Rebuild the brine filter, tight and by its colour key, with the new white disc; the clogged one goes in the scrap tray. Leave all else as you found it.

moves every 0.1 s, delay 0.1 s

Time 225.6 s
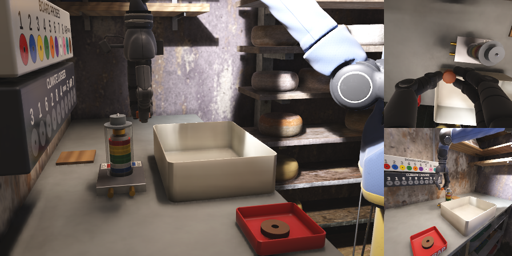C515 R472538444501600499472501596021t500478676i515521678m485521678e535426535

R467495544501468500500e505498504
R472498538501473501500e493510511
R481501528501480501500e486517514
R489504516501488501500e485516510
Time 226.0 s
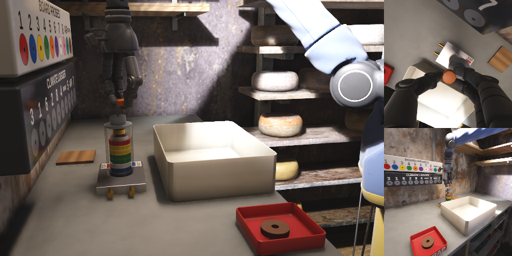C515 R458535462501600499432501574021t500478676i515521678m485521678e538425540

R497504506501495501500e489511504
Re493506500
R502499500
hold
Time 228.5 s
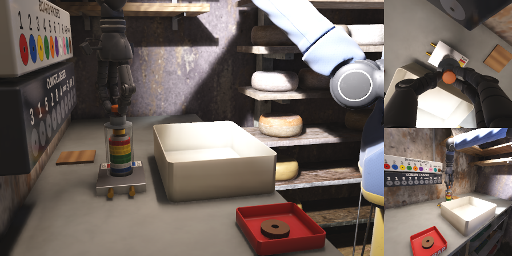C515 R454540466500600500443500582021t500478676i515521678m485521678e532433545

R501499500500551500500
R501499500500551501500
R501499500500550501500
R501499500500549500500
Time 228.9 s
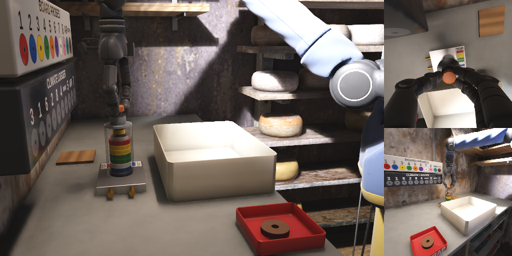C515 R454540466500600500513500599021t500478676i515521678m485521678e528439549

R501499501500547500500
R502499500500545500500e496504500
R502499501500544500500e499500498
R502499501500544500500
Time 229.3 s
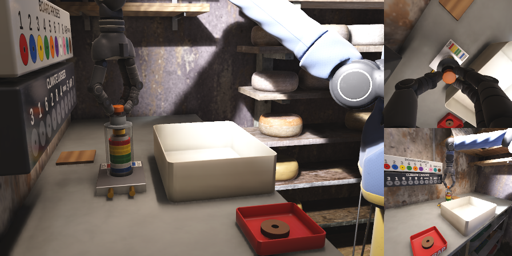C515 R453540466500600500573500568021t500478676i515521678m485521678e525443551

R502499500500544500500e494508502
R502499501500544501500e500499498
R502499500500544501500
R503499500500544500500
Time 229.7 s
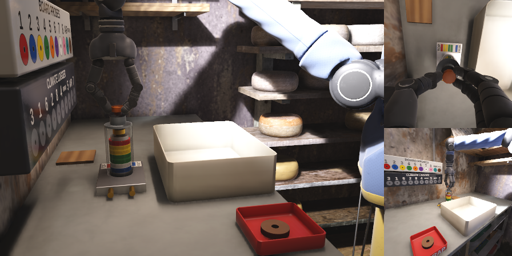C515 R453540467500600500599500510021t500478676i515521678m485521678e525443551

R502499501500544500500e498501499
R502499500500544500500e502495497
R503499500500544501500
R502499500500545501500e494510503
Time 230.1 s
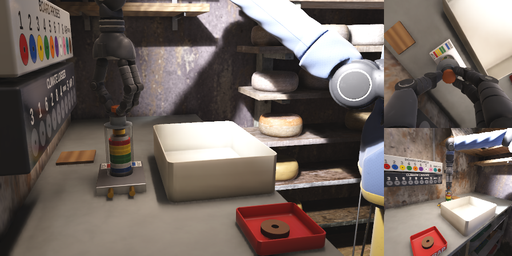C515 R453540467500600500586500449021t500477676i515520678m485521677e525442550

R502499500500544500500e500499498
R502499500500544500500e500498498
R502499500500544501500
R502499500499544501500e497506502
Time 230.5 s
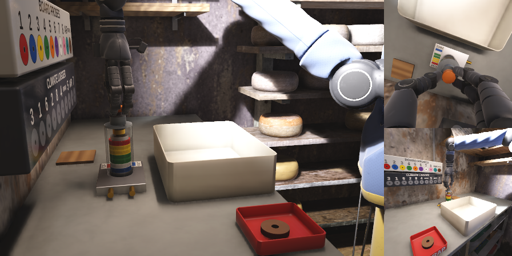C515 R454540467500600501537501407021t500477676i515520678m485520677e525442550

R502499500499545500500e501498498
R502498500500545500500
R502498500500544500500e496504500
R502498500500544501500e501498498
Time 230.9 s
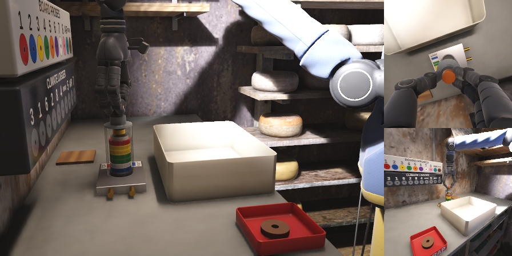C515 R454540467500600500473500404021t500477676i515520678m485520677e525443551

R502497500500544501500e500499498
R502497499500544501500
R502497499499544500500e498502500
R502497500499547500500e501497497
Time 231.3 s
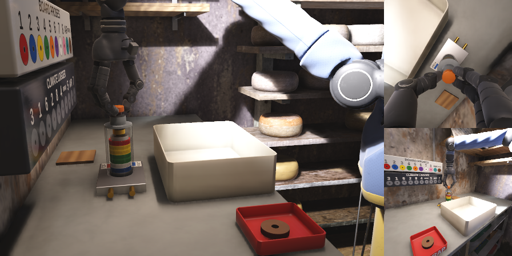C515 R454540467500600501421500439021t500477676i515520678m485521678e525443551

R502496499500549501500
R502496500500537501500
R501496500500518500500
hold
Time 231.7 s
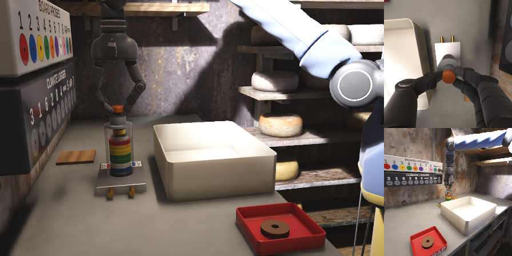C515 R454540467500600500400500498021t500477676i515520678m485521678e525444551

hold
R502498500500497501500t500508497i500495498m500495498e501497498
R502499500500494500500t500502499i500498499m500498499e504493496
R502498500500489500500t500499500i500501500m500501500
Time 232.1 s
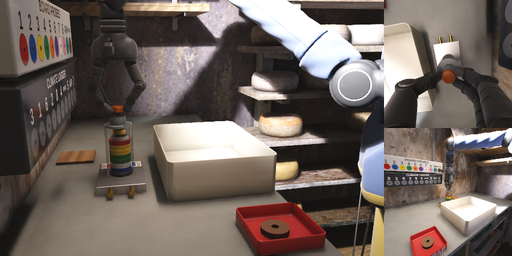C515 R454540466500600500400500501021t500477676i515520678m485521678e525443551

R502499500500482500500t500497500i500502500m500502500
R502499501500468500500t500496500i500503500m500503500
R502498501500456500500t500496500i500504500m500504500e507489493
R501498501500450500500
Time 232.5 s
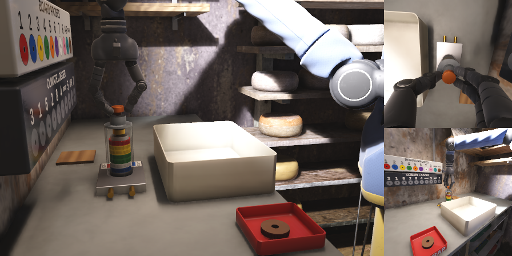C515 R455541467500600501404500473026t500474676i515523678m485523678e527440549

R501498501500448500500i500503500
R501499501500448499500m500502500e508487490
R501499501500448500500
R501498500500449500500i500501500
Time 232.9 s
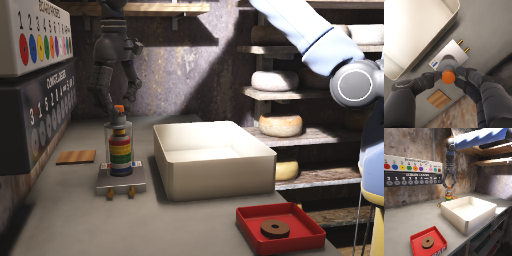C515 R454541467500600501448501415032t500472676i515526678m485526678e532433545

R501498501500449500500e510486487
R500498500499448500500
R501497500499448500500t500499500
R501498500500448500500
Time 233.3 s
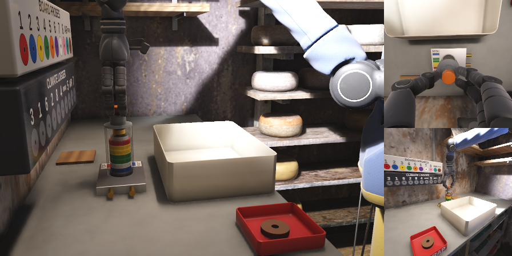C515 R454541467500600500520500402033t500472676i515527678m485527678e537427540

R501498500500448500500e510485480
R501498500500447500500
R501497499500446500500
R501498500500446500500
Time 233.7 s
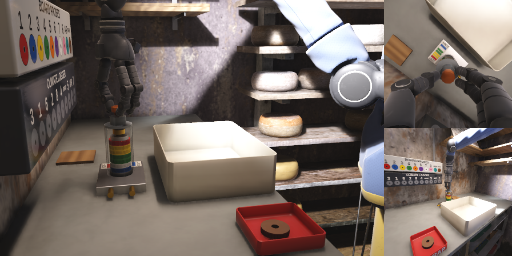C515 R454541467500600500583500444034t500471676i515527678m485528678e542420533

R501499500500448500500e505493487
R501498500499449500500e500499496
R502498500499450500500e497502500
R502498500500451500500e496502500
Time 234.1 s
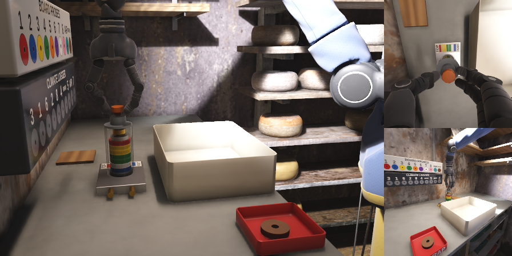C515 R454540466500600500598500517034t500471676i515527678m485528678e546416528

R502498499500451500500e496503500
R502498499500451500500e496503500
R503499500500451500500e496503500
R503498500500451500500e496502500
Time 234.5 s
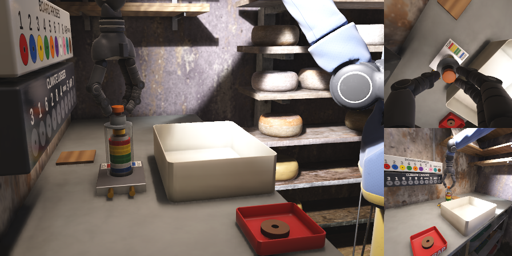C515 R454540466500600500562500578034t500471676i515527678m485528678e546416528

R502498500500450500500e496502500
R502498500500450500500e496502499
R502499500500451500500e496503499
R502498500500451500500e496503500
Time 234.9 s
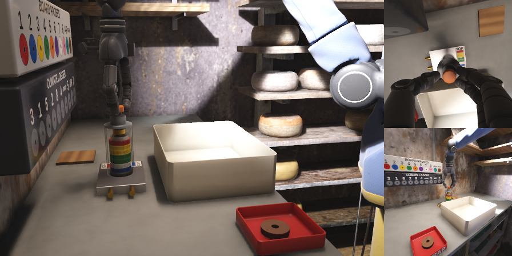C515 R454540466500600500495500600034t500471676i515527678m485528678e546416528

R502498501500451500500e495503500
R502498501500454500500e495502500
R502499501500471500500
R502498500500489500500
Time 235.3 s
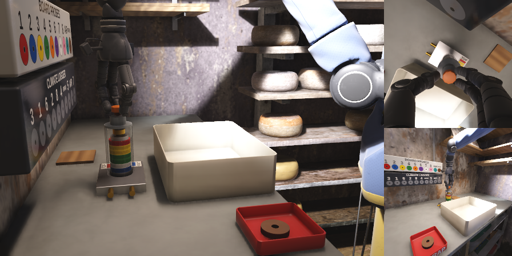C515 R454540466500600500431500573034t500471676i515527678m485528678e546416528

R502498500
hold
Rt500504500i500496500m500496500
R501498501500501500500i500495500m500495500e492507504
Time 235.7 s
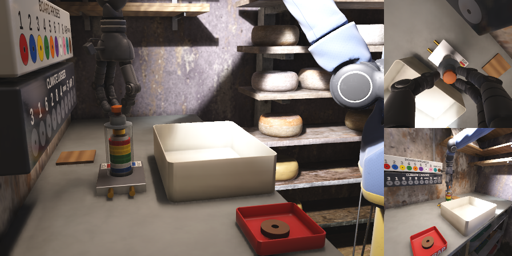C515 R455540466500600500425500566034t500471676i515527678m485527678e546415528

R501498501500502500500t500504500i500495500e489510508
R501499500500503500500t500504500i500495500m500495500e488511509
R502499500500505500500t500504500i500495500m500495500e489510508
R502499500500507500500t500504500i500499500m500499500e488511509
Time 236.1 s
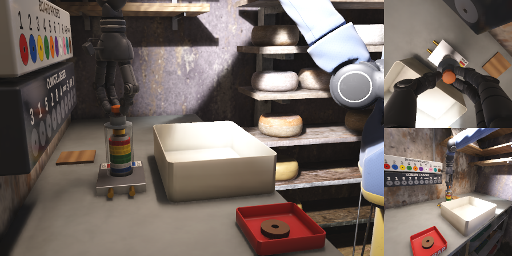C515 R454540466500600500427500568024t500476676i515522678m485523678e544418531

R502498500500509500500t500501499i500498499m500498499e488512509
R502498500500515500500t500506498i500495498m500494498
R501499500500523500500t500510496i500491496m500490496
R501498500500535500500t500509497i500491497m500491497
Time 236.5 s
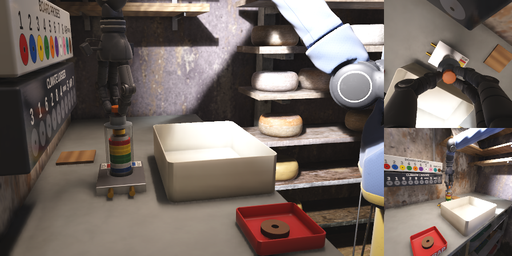C515 R454540466500600500441500581022t500477676i515521678m485522678e541421535

R501498500500546500500t500507498i500493498m500494498
R501498500500552500500t500508497i500493498m500493498
R502498500500553500500t500510496i500492497m500492497
R502498500501552501500
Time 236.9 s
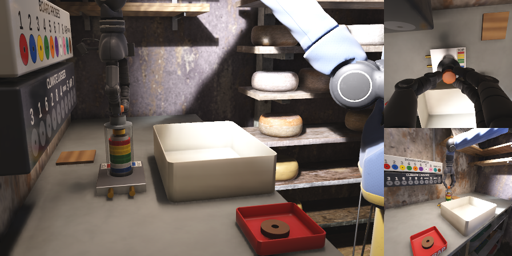C515 R454541466500600499503501600021t500477676i515521678m485521678e537427541

R502498500501551500500i500491497m500491497
R502498500500551500500
R502498501500550500500
R502498501500550500500
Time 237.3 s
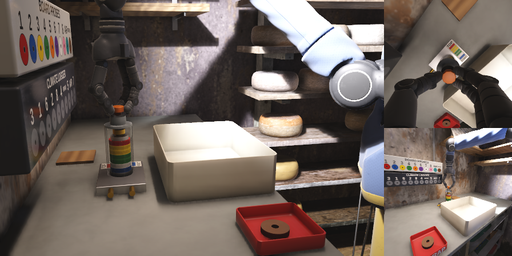C515 R454541466500600500571500571021t500477676i515520678m485521677e532433545

R502498500500551500500
R502498500500551500500
R502498500500550500500
R502498500501550500500
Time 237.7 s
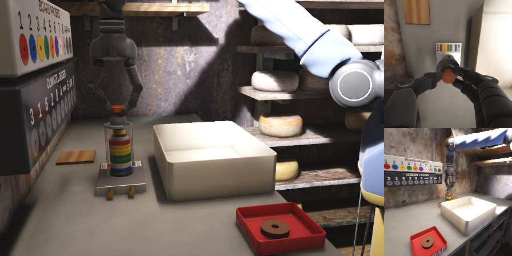C515 R454541467500600499600500505021t500477676i515520677m485520677e527440550

R503498500501548500500e491510502
R503498500500546500500e499500498
R503498501500545501500i500493498m500493498
R503498501500544501500
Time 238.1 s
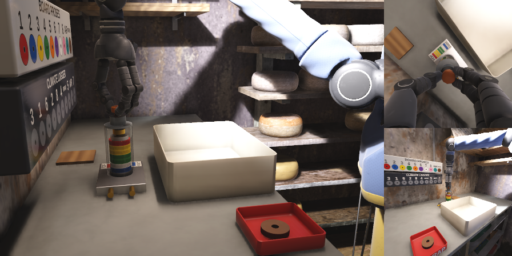C515 R454541467500600500580500440021t500477676i515520677m485520677e525443551

R502498501500544500500e494506501
R502498500500544500500e497502498
R503498500500545500500e502494495
R503498500500545500500e502496497
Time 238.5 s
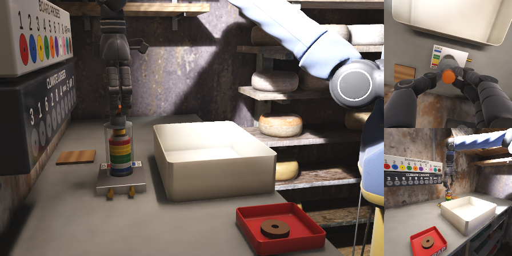C515 R454541467500600500527500404021t500477676i515519678m485520678e524444552

R503498500500544500500
R503498500500544500500e497503500
R503498500500544501500e501498497
R503498500500545501500
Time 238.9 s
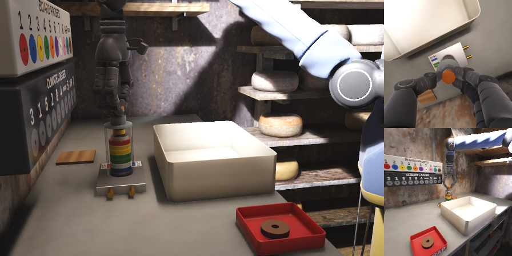C515 R454541467500600500463500407021t500477676i515520678m485520678e525443551

R503498500500545500500e493510503
R502499500499544500500e498499498
R503498499500544500500e501496496
R503498499500547500500
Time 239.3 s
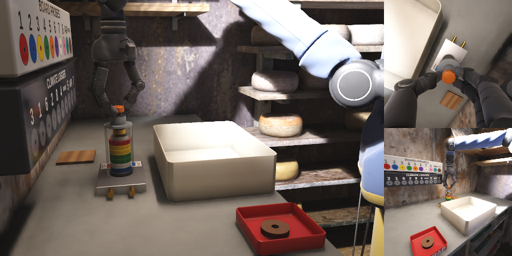C515 R454541467500600500414500448021t500477676i515520678m485521678e525443551

R502499499500548500500
R502499500500534500500
R502499500500515500500
hold
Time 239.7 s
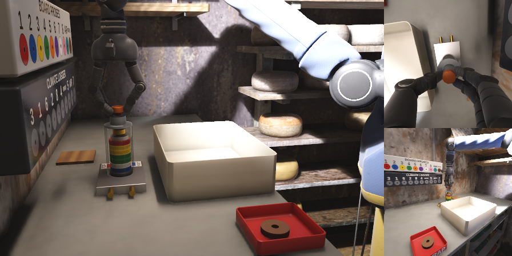C515 R455541466500600500400500501021t500478676i515521678m485521678e523446552

hold
R502498500500497500500t500508498m500492498e502495496
R502498500500494500500t500504499i500497499m500497499e506489493
R502498500500489500500t500499500i500501500m500501500e508486492
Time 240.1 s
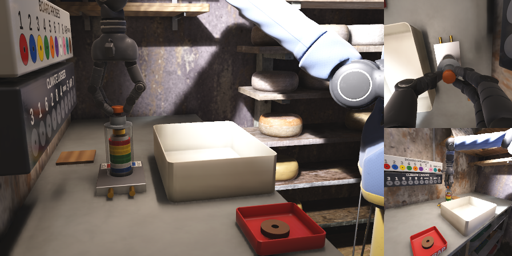C515 R455541466500600500400500500021t500478676i515521678m485521678e524445552

R502499501500482500500t500498500i500502500m500502500e503495496
R501499501500469500500t500497500i500503500m500503500
R501499501500457500500t500496500i500503500m500504500
R501498501500451500500
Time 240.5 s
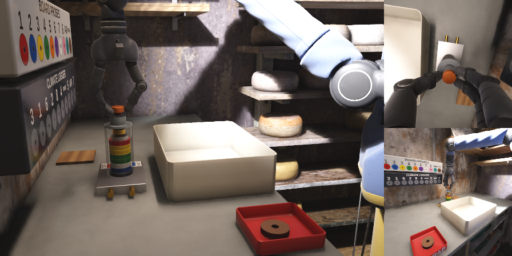C515 R454541467500600500406501466026t500475676i515524678m485524678e527441550

R501498500500449500500i500503500m500503500
R501498501500449500500t500499500e507487491
R501498501500448500500
R501498501500448500500t500499501i500501500
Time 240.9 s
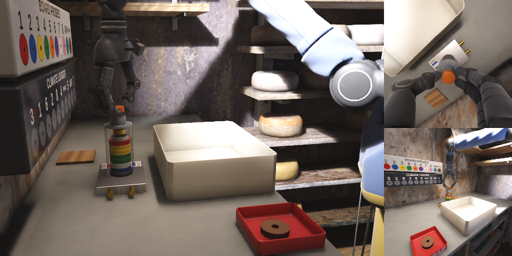C515 R454541467500600501454500411032t500472676i515527678m485527678e531435547

R501498500500448500500e509487488
R501498500500449499500
R501498500500449500500t500499500
R500498500499448500500e510487486
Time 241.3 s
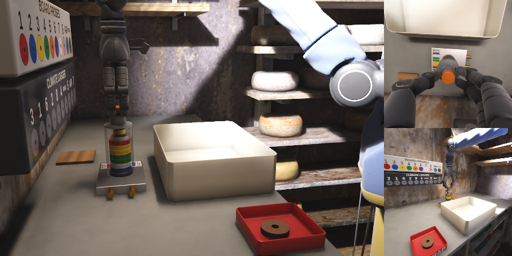C515 R454541467500600501527501404033t500471677i515527678m485527678e535428542

R501498500499448500500
R501497500500449500500
R501498500500448500500
R501499499500447500500
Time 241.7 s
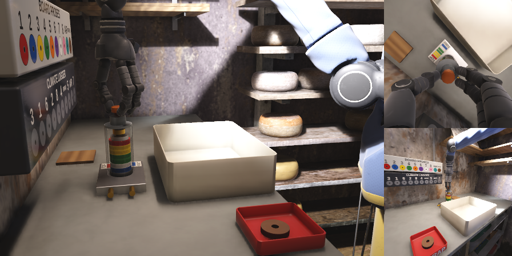C515 R454541467500600500586500449034t500471677i515527678m485527678e541422535

R501498499500448500500e510487481
R502498500500449500500e507490485
R502498500499450500500e501497494
R502498500499450500500e497502500
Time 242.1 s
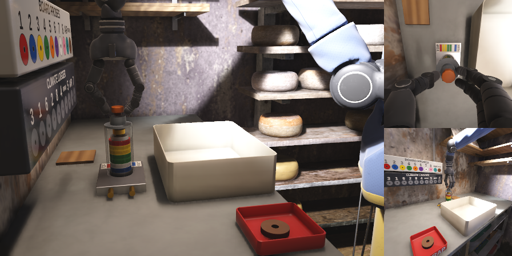C515 R454541466500600500597500523034t500471677i515527678m485527678e546416528

R501498500500451500500e496503501
R502498500500451500500e495503500
R502499499500451500500e496503500
R503498499500451500500e496503500
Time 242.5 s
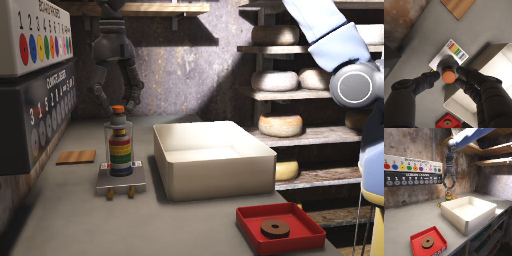C515 R454541466500600500558500581034t500471677i515527678m485527678e546416528

R503498500500450500500e496502499
R502498501500450500500e496502500
R502499501500451500500e495503500
R502499500500451500500e496503499
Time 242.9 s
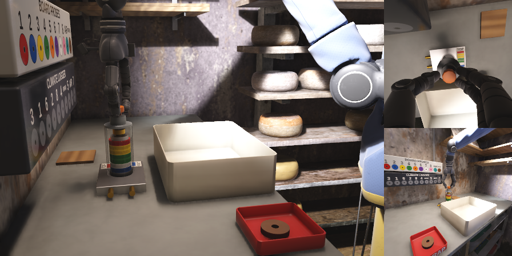C515 R454541466500600500489500599034t500471677i515527678m485527678e546416528

R502498500500451500500e496502499
R502498501500452500500e496502499
R502498501500466500500e495503500
R502498500500486500500
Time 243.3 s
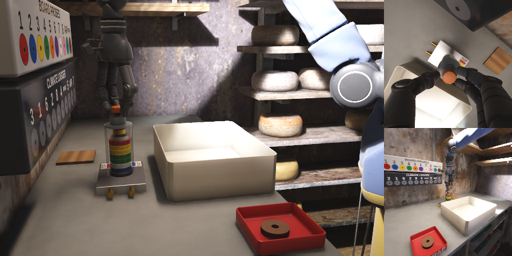C515 R454541466500600500428500570034t500471677i515527678m485527678e546415528

hold
hold
R501498501500501500500t500503500i500497500m500497500e493505502
R501498501500502500500t500505500i500494500m500495500e490508506
R501499501500504500500t500505500m500495500e489510509
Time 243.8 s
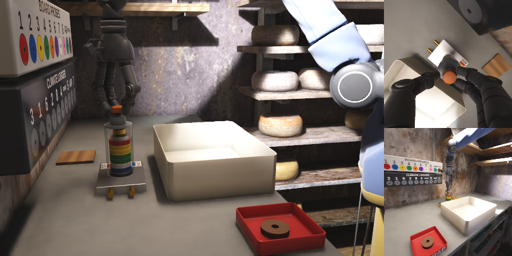C515 R455541466500600500425500566033t500471677i515527678m485527678e546416529

R502499500500505500500t500505500i500494500m500495500e489511509
R502499500500507500500t500505500i500494500m500495500e488511509
R502498500500509500500t500501500i500499500m500499500e488511509
R502498500500515500500t500505498i500496498m500496498
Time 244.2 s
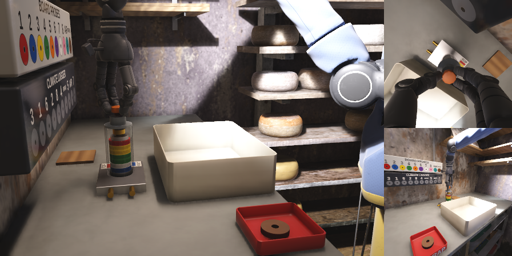C515 R454541466500600500430500571023t500476677i515522679m485522679e543419533

R502499500500522500500t500508496i500493497m500493497
R501498500500535500500t500512495i500490496m500490496
R501498500500546500500t500510496m500492497
R501498500500552500500t500510496m500491497
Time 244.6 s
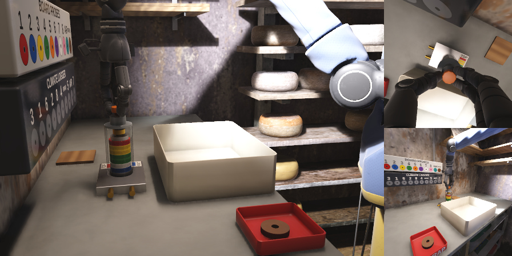C515 R454541466500600500457500590021t500478676i515521678m485522678e539423537

R502498500500553500500
R502498500500552500500
R502498500500551500500
R502498500501551500500
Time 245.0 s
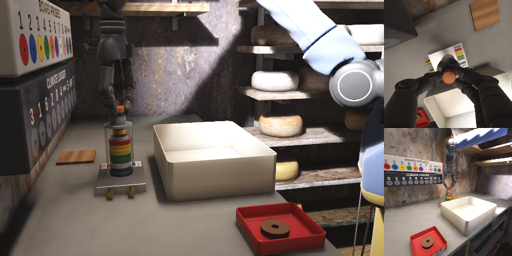C515 R454541466500600499531501595021t500477676i515521678m485521677e534430543

R502498500501551500500
R502498500500551500500
R502498501500550501500
R502498501500550500500t500511496m500493498
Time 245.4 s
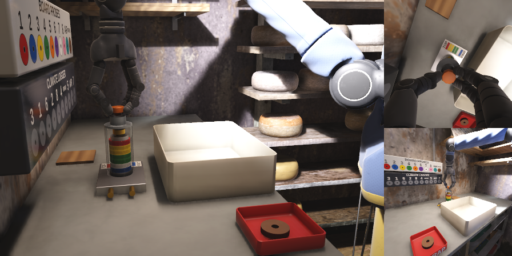C515 R454541466500600500588500548021t500477676i515520678m485520677e529437548

R502498500500550500500
R502498500500550500500
R503498500500548500500e492511502
R503498500500546500500e499500497
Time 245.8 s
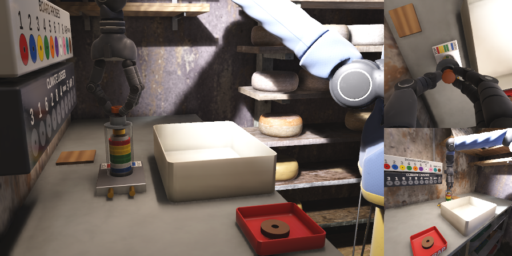C515 R454541467500600500598500478021t500477676i515520678m485520677e525443551

R503498500500545500500
R503498500500544500500
R502498501500544500500e495505500
R503498501500544500500
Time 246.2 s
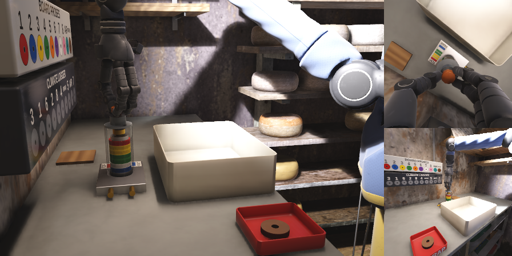C515 R454541467500600500563500422021t500476676i515519677m485520677e524445552

R503498500500544500500e502494495
R503498500500546500500e502495495
R503498500500548501500
R503498500500549500500e495506501
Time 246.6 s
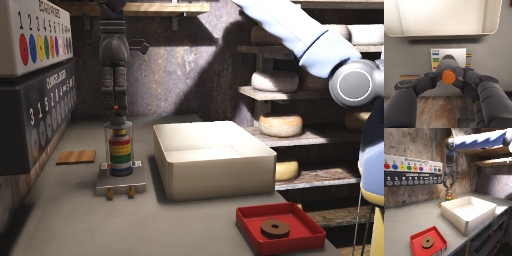C515 R454541467500600500502500400021t500477676i515520678m485520678e525442551

R503498500500547500500e500498496
R503498499500546500500
R503498499500545501500e495506501
R502498500500544500500e500497497
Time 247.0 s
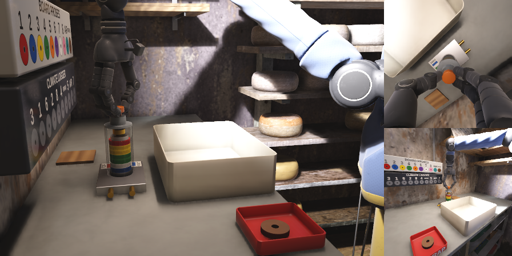C515 R454541467500600500438500422021t500477676i515520678m485521678e525443551

R503498500500545500500e500498497
R503498499500548500500
R502498499499545500500
R502498500500528500500
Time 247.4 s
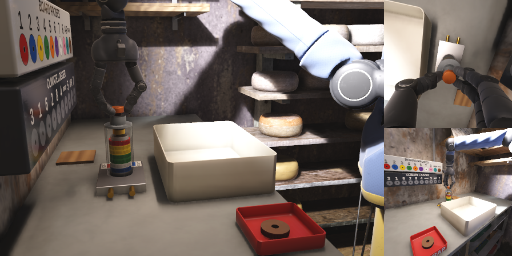C515 R455541467500600501403500477021t500478676i515521678m485521678e525444551

R502498500
hold
hold
R502498500499498500500t500507498i500494498m500494498e501497498
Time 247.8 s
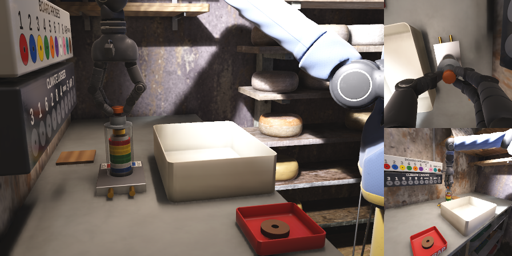C515 R455541466500600501400500502021t500478676i515521678m485521678e523446552

R502498500499495500500t500502500i500498500m500498500e505491496
R502498501500489500500t500499500i500501500m500501500e507487493
R502498501500482500500t500498500i500502500m500502500e503495495
R501499500500469500500t500497500i500503500m500504500
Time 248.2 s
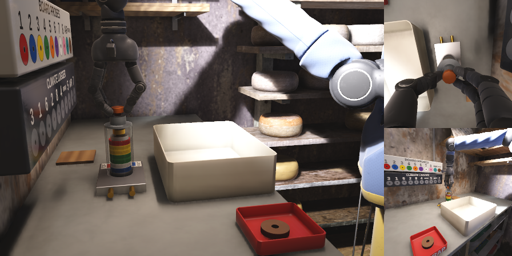C515 R455541467501600500400501494022t500477676i515522678m485522678e526441550

R501499501500457500500t500496500i500503500m500504500
R501498501500451500500
R501498501500449500500i500503500
R501498501500448500500t500499500
